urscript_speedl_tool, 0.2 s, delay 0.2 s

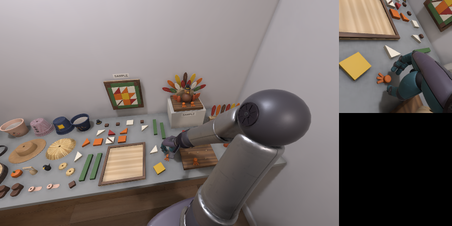R -4 643 409, 0 100 0, -78 0 63, 34, tips 15 23 124, 24 71 125, 7 71 125, -10 40 66, -21 39 59. Base. Head -20 40. Camera 681, 0 64 77, 100 0 0

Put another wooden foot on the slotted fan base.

speedl(in_tool([0.017, -0.005, 0.053, 0.02, 0.02, 0.20]), a=5)
rq_move(165)
set_thumb([0.000, 0.000, 0.000])
set_index([0.000, 0.000, 0.000])
set_middle([0.000, 0.000, 0.000])
set_ring([0.000, 0.000, 0.000])
set_little([0.000, 0.000, 0.000])
set_base([0.000, 0.000, 0.00])
set_head([0.00, 0.00])
